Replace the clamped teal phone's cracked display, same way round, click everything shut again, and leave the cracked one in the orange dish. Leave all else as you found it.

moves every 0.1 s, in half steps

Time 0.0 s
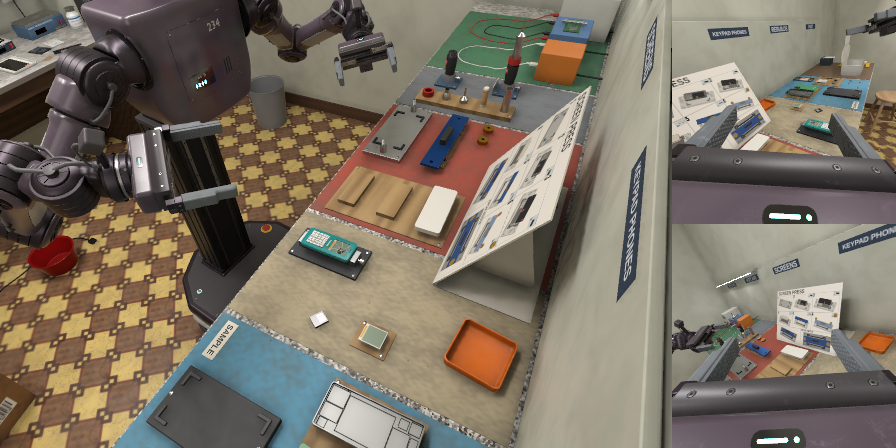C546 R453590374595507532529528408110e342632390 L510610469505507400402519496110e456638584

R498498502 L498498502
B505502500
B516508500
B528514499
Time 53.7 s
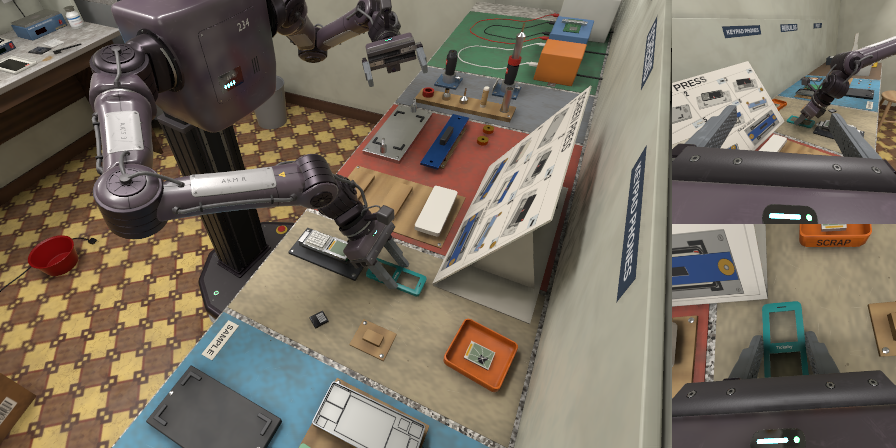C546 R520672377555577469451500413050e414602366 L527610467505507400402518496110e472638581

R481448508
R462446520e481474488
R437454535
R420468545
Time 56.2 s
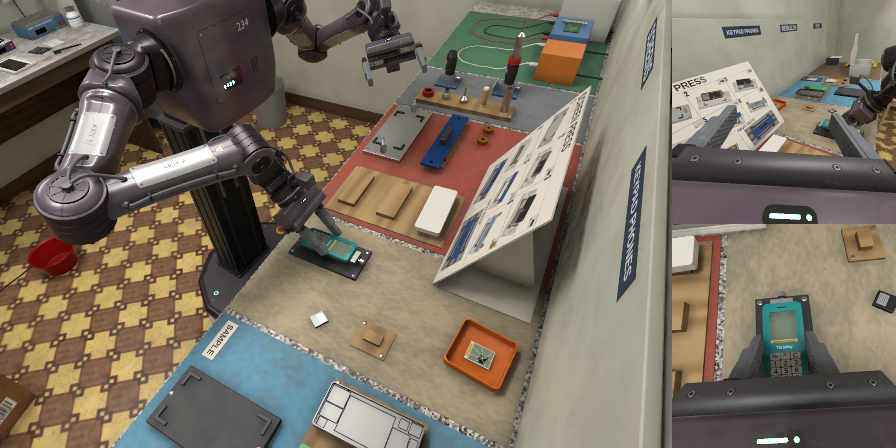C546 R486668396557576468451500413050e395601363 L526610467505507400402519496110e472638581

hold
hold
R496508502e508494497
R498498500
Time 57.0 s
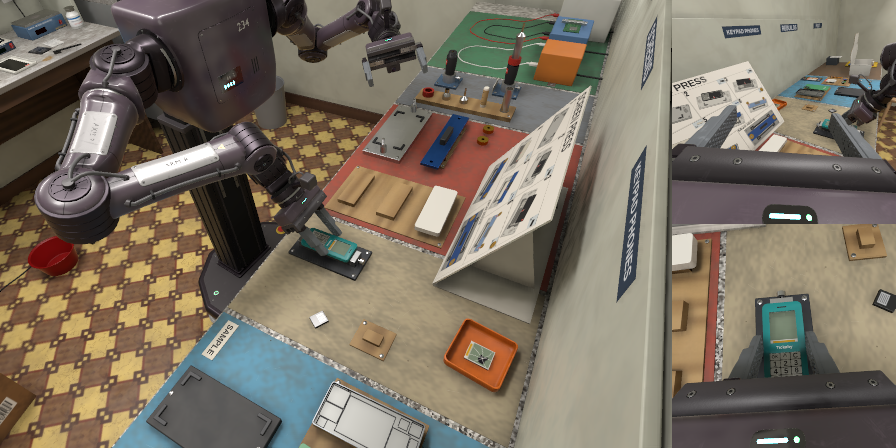C546 R486668396555577469451500413050e396600363 L527610467505507400402518496110e472638581

hold
hold
hold
hold
hold
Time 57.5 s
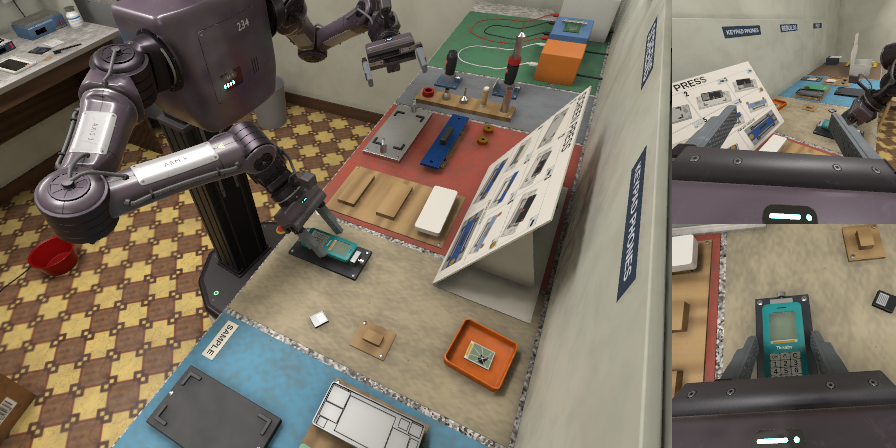C546 R486667396555577469451500413062e396599363 L527610467505507400402518496110e472638581

R498492500
R496478500
R485466496
R464458486
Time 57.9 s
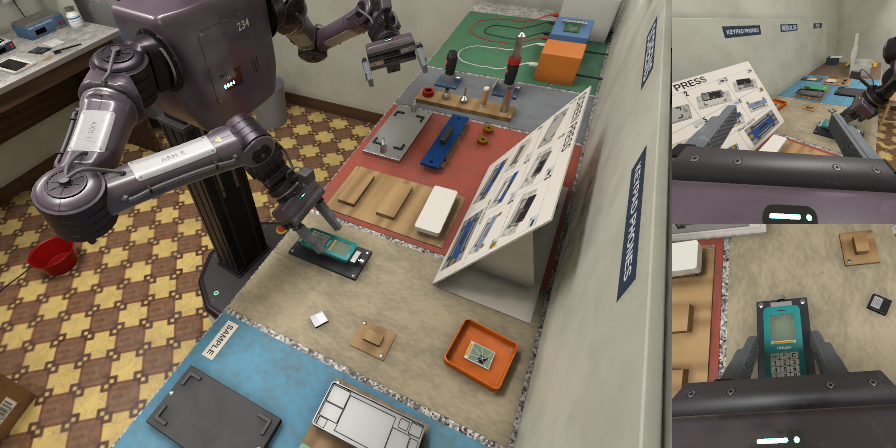C546 R485663395555577469451500413062e395598362 L527610467505507400402518496110e472638581

R445450476500500500510
R430446471
R432448471
R453466479e429496516
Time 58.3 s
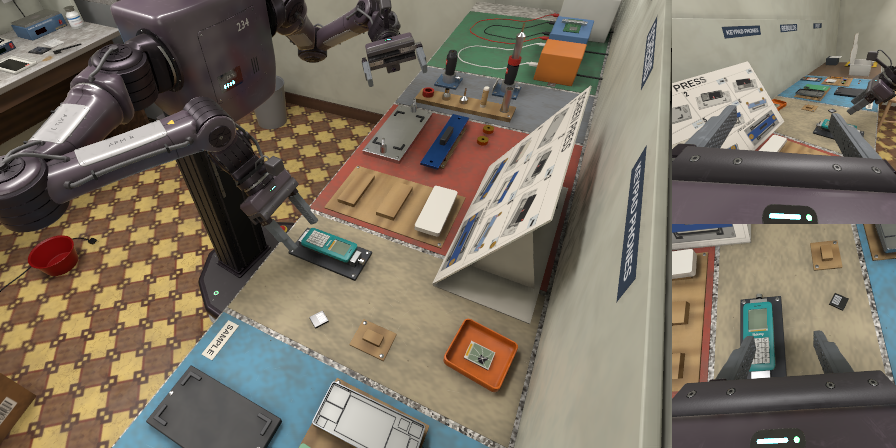C546 R472652389555577469451500413072e376591363 L526610467505507400402519496110e472638581

R481486490e469514509
Re494512501
hold
hold
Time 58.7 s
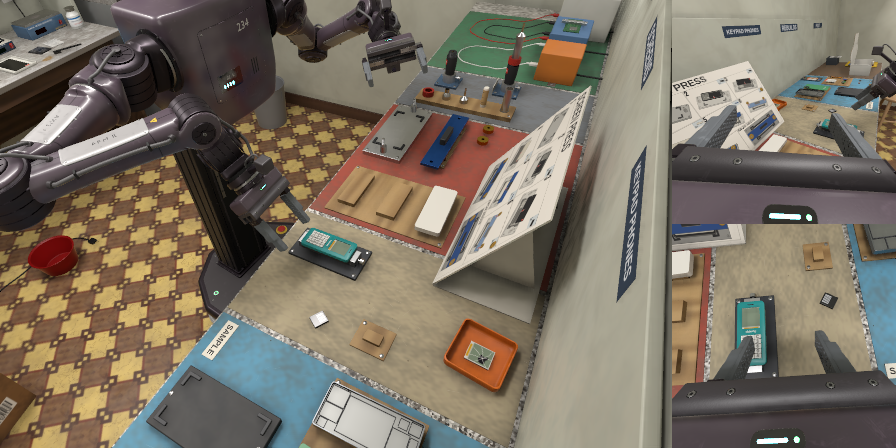C546 R470650388555578469451500413072e372593365 L527611466505507400402518496110e472638581

hold
hold
hold
hold
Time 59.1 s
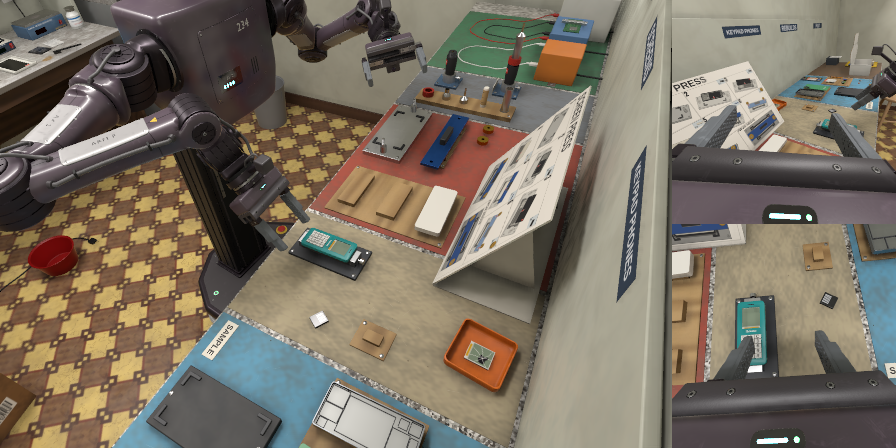C546 R469650388555577469451500413072e372593365 L527610467505507400402519496110e472638581

hold
hold
hold
hold
